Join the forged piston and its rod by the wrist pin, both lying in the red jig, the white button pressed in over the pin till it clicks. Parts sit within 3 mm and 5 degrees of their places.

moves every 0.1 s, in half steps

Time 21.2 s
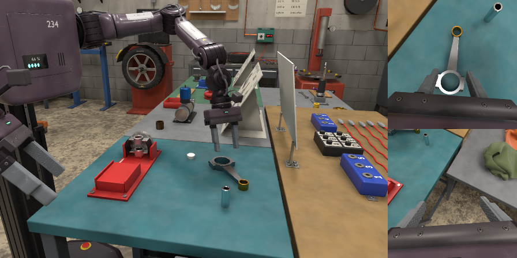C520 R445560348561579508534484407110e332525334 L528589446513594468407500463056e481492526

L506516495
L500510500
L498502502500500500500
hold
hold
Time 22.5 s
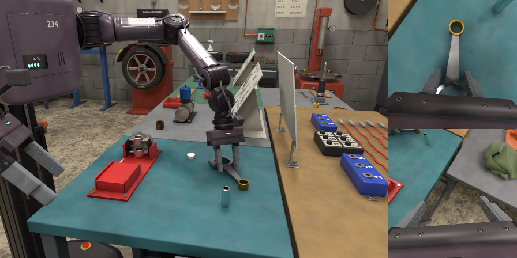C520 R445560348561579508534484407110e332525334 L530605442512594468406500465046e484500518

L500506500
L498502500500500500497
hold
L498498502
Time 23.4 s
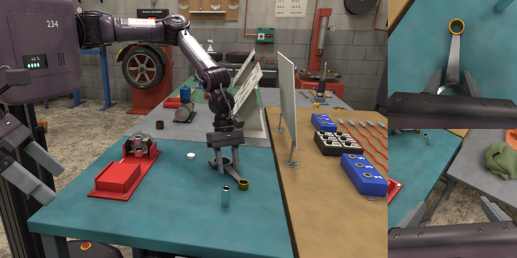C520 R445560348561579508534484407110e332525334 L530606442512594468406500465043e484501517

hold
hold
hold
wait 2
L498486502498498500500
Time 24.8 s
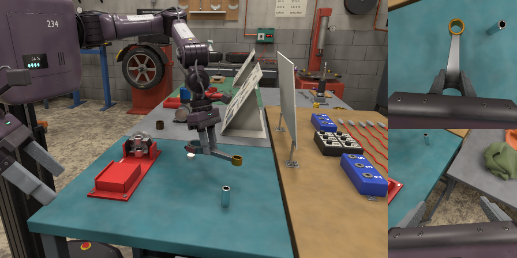C520 R445560348561579508534484407110e332525334 L513588441521595477443493418028e482495524

L441466496499446508500e504490482
L439468496499446508500e506492475
L439468496499446508500e507492467
L439470496501446508500e507488467
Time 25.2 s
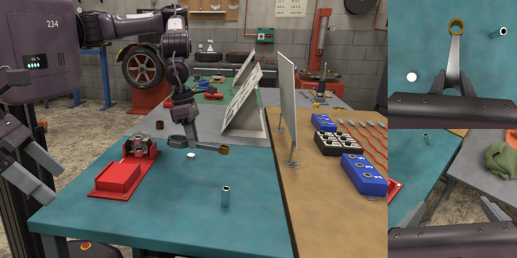C520 R445560348561579508534484407110e332525334 L501582439523596486482490402028e483493520

L439470496499448508500e506486459
L439470496499448508500e502466456
L437472496499446508500e497446448
L438474498501446508500e493440446
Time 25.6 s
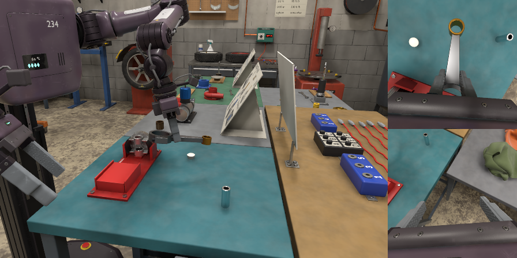C520 R445560348561579508534484407110e332525334 L487577438521598495523490403028e483485511

L438474498499446508500e487444447
L435474496499444508500e483444451
L435476496499444508500e482450454
L435478496499446508500e480456458
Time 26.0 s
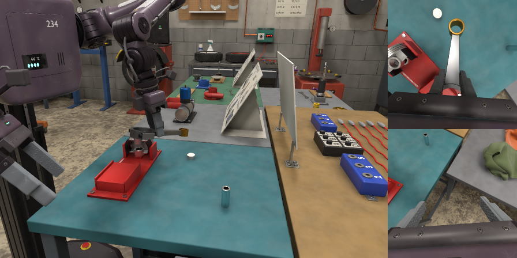C520 R445560348561579509534484407110e332525334 L475573437517598502557492419028e480473500

L435480496499446508500e484472463
L436480498499446508500e491488473
L435484496499446508500e489484473
L433498494499446510500e493494471
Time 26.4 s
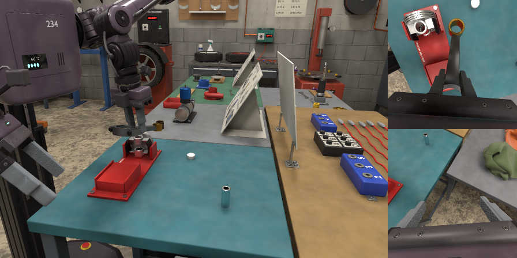C520 R445560348561579509534484407110e332525334 L459569435508599508588496453028e477468493

L435516494499448508500e503514468
L445546495499458506500e511538463
L462570498498470504500e515550464
L480570502498484504500e511548471
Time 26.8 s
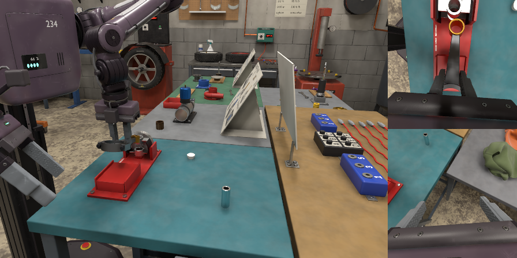C520 R445560348561579509533484407110e332525334 L450580434502600509598500479028e479475485

L492556501498494502500
L496536502
L496518504e506524497
L498504502e504518502
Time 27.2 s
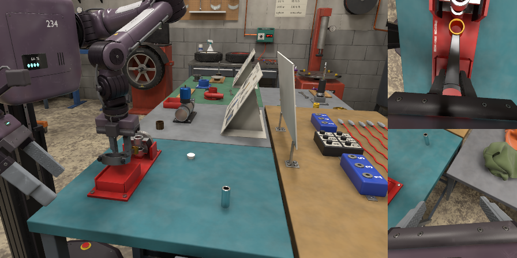C520 R445560348561579509534484407110e332525334 L449590434501600508598501482028e481482482

Le502510502
hold
hold
L499494508
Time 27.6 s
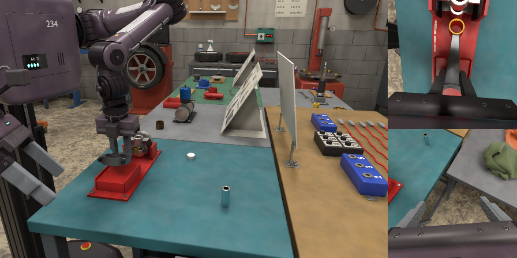C520 R445560348561579509534484407110e332525334 L449590434501600509598500482028e481484482

L501494514
L502494516
L501494514
L501494512
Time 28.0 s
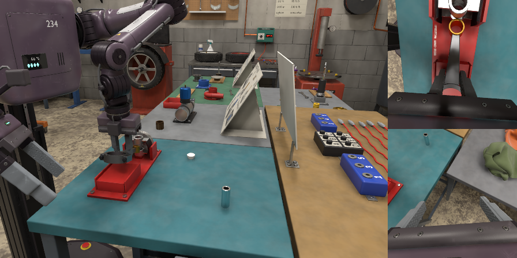C520 R445560348561579509534484407110e332525334 L449590437501600508598501482028e482483485

L501494512
L501498512504500498500
L501504512512500497500
L501512514518500496500
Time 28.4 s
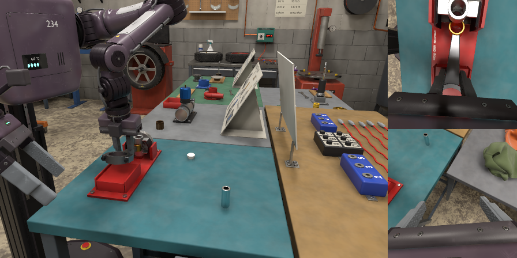C520 R445560348561579508534484407110e332525334 L450591439503599515598500482028e481484483

L502516516522500496500e483504445
L502514520520500494500e486504455
L504506520511500493500e492508475
L504502522505500493500e495502488
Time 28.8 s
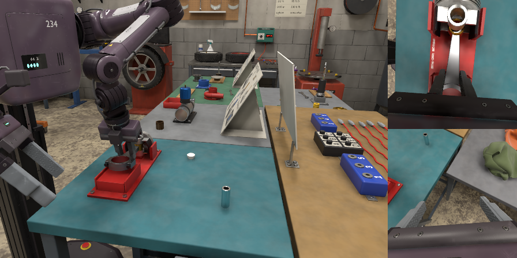C520 R445560348561579509534484407110e332525334 L451595443507596527598498482028e479485475

L502500518501500494500
L497500510504500496500
L495502509508500497500e488496475
L496502504508500503500e486490475
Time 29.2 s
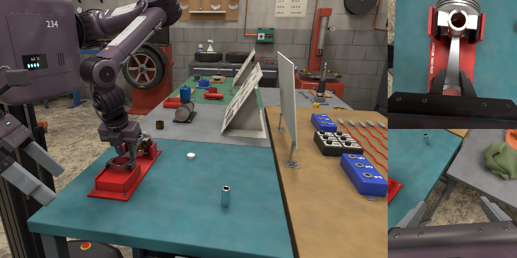C520 R445560348561579509534484407110e332525334 L450596445509595531598497481028e477485471

L500500502507500507500e491490487
L500498500503500506500
hold
hold
L498500502500500500513
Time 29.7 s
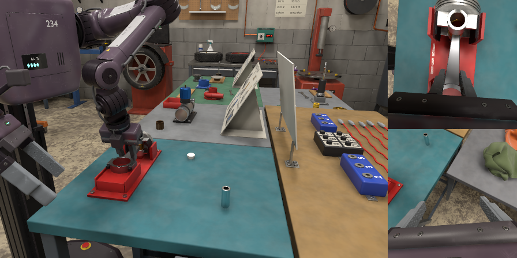C520 R445560348561579509534484407110e332525334 L451596444506594533598500482028e476484470

hold
hold
hold
hold
hold
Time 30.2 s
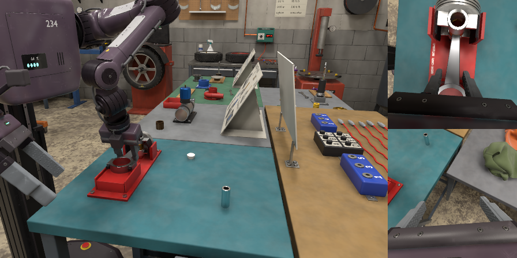C520 R445560348561579509534484407110e332525334 L450597444506594533598500481041e476484470

hold
hold
R507498509500502500496 L500488502
R518500518502502500485 L500472502498502498500
R535502527502502498500 L504454504496502496500
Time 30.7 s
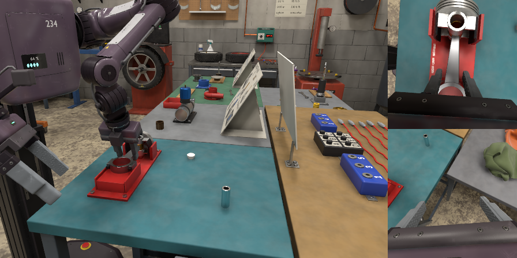C520 R447560350561579509533485407109e335523333 L451594444506594533598500481041e476482471

R548504536504504498473e559528490 L509438505494504497500e495452529
R563506546504504498500e579534490 L524428516491506495500
R576508555504504498489e594532493 L543426532487510491500e495432579
R582510560506506497500e603536502 L563438548485512489500e494436603
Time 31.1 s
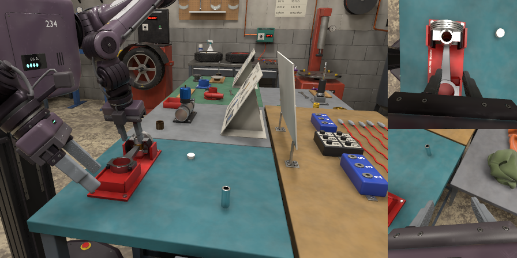C520 R461562359562578509530487405071e351530331 L456579447513596525597494476041e476469483

R582512562506506497491e599528507 L572452557483514490500e495454619
R580516563506506497500e594526515 L574460561483514488500
R580516559506506497493 L574462561483514488500
R580520557506506497500 L572462563483514488500
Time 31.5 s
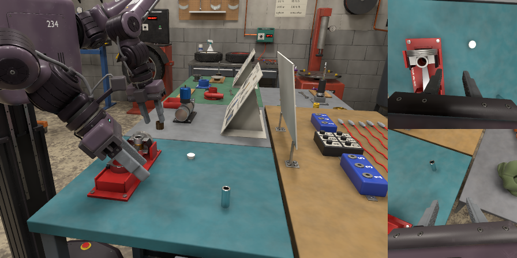C520 R479566372564576510525492404055e372536335 L473569460523597511593482468041e473463513

R578522557504504498495 L573464565481514486500
R576522557504504498500 L569466566481514486500
R573522553506506497497 L564468564481514486500e434576653
R565522546506506497500 L556470559483514486500e428594629
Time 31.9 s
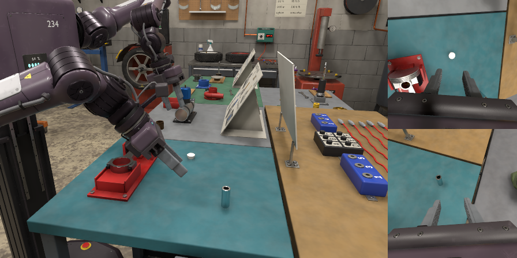C520 R497571384565575510521495402047e389541343 L489562474533594493586467462041e461475549

R554520537504504498500 L545474548485514487500e435620599
R549520533504504498500 L540478542487512489500e443644574
R547520532504504498500 L540480542485512489500e438648550
R545518530504502498500 L541480548485512489500e431624533
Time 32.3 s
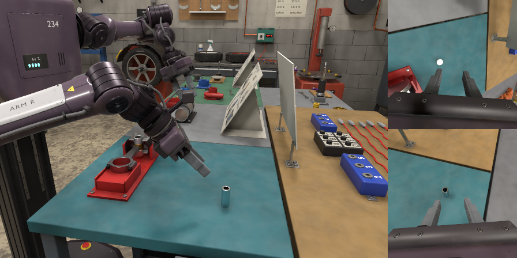C520 R509576393566575510518497402047e398543350 L499557484539589477579455458041e447506567

R543518530504502496500 L542480558485510489500e428590521
R539520528504504498500 L544474558483512486500e425566515
R534522523 L544474564481516486500e427542513
R524520516502502498500 L540478558483514486500e437520512
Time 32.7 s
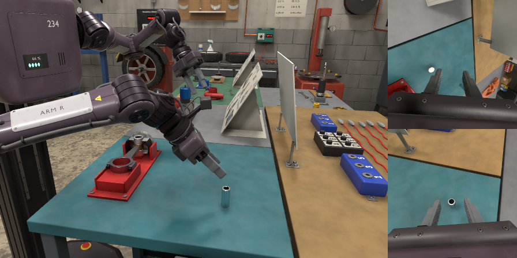C520 R518580398567574511516500401047e405544357 L507553496543583464571444458041e429523571

R511516507 L531482547485512487500e457506508
R502510500 L519486532489508491500e474500504
L512490519493504495500e486496503
L505494510498502496500e496494502
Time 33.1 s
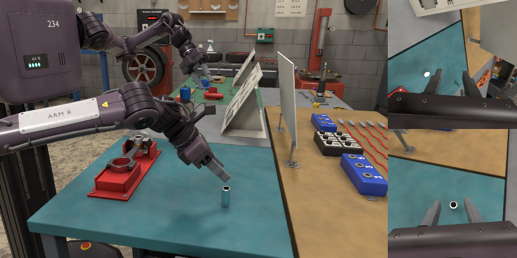C520 R521583400567573511516500401047e405545358 L514550506546575452563435458041e422523572

hold
hold
hold
hold
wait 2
